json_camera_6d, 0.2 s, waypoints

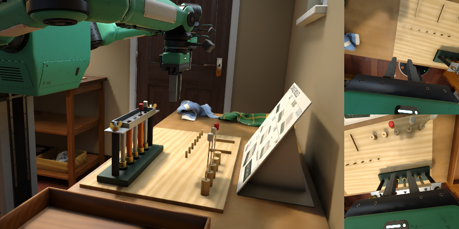R 8 -52 887, -4 97 23, -28 21 -94, 28. L 61 -194 1277, -4 97 22, -27 20 -94, 27. Base. Camera 387, 4 -97 -22
{"right": {"position": [0.008, -0.052, 0.887], "rotation": [0.961, 0.099, -0.260, -0.275, 0.208, -0.939], "gripper": 0.028}, "left": {"position": [0.061, -0.194, 1.277], "rotation": [0.961, 0.102, -0.256, -0.272, 0.200, -0.941], "gripper": 0.027}, "base": [0.000, 0.000, 0.000]}

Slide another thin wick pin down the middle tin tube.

{"right": {"position": [0.055, -0.032, 0.851], "rotation": [0.961, 0.092, -0.261, -0.275, 0.205, -0.939], "gripper": 0.028}, "left": {"position": [0.061, -0.194, 1.278], "rotation": [0.961, 0.102, -0.256, -0.272, 0.200, -0.941], "gripper": 0.027}, "base": [0.000, 0.000, 0.000]}
